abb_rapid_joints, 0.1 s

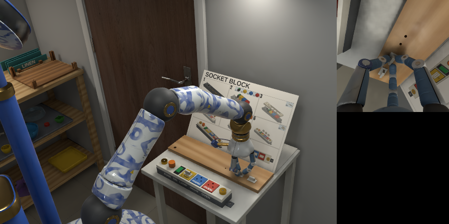R joints -9 40 -8 83 6 57 -16, 594 34 35, 0 0 -100, 97 26 0, 15, tips 0 -16 147, 13 7 147, -13 7 147. Torso joints 495. Base. Camera -102 -731 934, 41 75 -52, 84 -53 -10
MoveAbsJ [-8.6,39.8,-7.7,83.4,6.1,57.1,-15.8], vmax, fine, tool0;
g_MoveTo 14.6;
Set_thumb [0.0,-16.1,147.1];
Set_index [12.7,7.4,147.1];
Set_middle [-13.1,7.4,146.9];
Set_torso [495.0];
Set_base [0.0,0.0,0.0];

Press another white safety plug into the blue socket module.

g_MoveTo 0.0;
Set_thumb [0.0,-10.1,147.1];
Set_index [7.7,4.4,147.1];
Set_middle [-8.1,4.4,146.9];
